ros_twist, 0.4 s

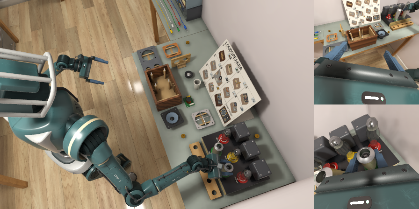R 352 -725 139, 48 -68 -56, -81 -58 1, 45. L 384 71 305, 48 -74 -47, -88 -43 -21, 110. Base. Camera 13 -661 1351, 32 32 -89, 58 -81 -9

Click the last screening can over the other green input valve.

right_twist: {linear: {x: 0.002, y: 0.000, z: -0.032}, angular: {x: 0.00, y: 0.00, z: 0.00}}
right_gripper: {position: 0.023}
left_twist: {linear: {x: 0.000, y: 0.000, z: 0.000}, angular: {x: 0.00, y: 0.00, z: 0.00}}
left_gripper: {position: 0.110}
cmd_vel: {linear: {x: -0.001, y: 0.000}, angular: {z: -0.001}}
